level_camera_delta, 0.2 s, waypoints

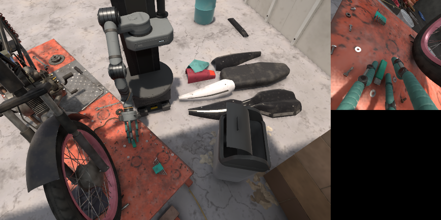R -258 1111 526, 12 58 -81, 8 -82 -57, 46. Base. Camera 1143, -3 82 57, 100 4 0

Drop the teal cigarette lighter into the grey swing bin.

R500505500500500500500 B500500500
